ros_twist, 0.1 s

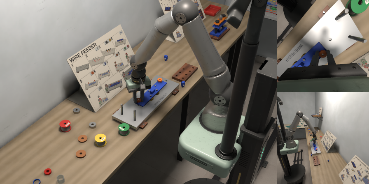R 437 54 61, 0 0 -100, 60 80 0, 24. Base. Camera -342 1155 1201, 45 -63 -63, -82 -58 0

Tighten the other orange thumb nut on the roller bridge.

twist: {linear: {x: -0.001, y: 0.002, z: 0.007}, angular: {x: 0.00, y: 0.00, z: 0.60}}
gripper: {position: 0.000}
cmd_vel: {linear: {x: 0.000, y: 0.000}, angular: {z: 0.00}}
